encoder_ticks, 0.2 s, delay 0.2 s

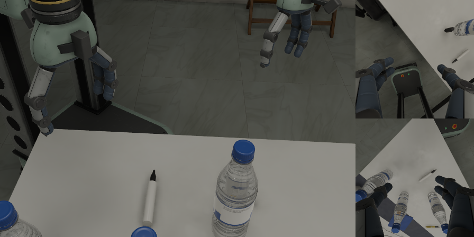R joints 35 98 111 0 -98 -118, 481 -472 253, 0 0 -100, 12 99 0, 90, tips 0 -57 146, 12 50 147, -12 50 147. L joints -18 91 227 11 -86 95, 667 -87 198, 1 -21 -98, -23 -95 20, 91, tips 0 57 146, 12 -51 147, -12 -51 147. Torso joints 683. Camera 830 -766 624, -38 63 -68, 85 52 1
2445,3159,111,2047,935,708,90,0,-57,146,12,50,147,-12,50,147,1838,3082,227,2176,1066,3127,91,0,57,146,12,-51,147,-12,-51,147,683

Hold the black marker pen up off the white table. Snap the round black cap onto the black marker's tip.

2417,3122,119,2048,971,837,62,0,-44,146,12,35,147,-12,35,147,1858,3026,215,2341,1179,2916,63,0,44,146,12,-36,147,-12,-36,147,683
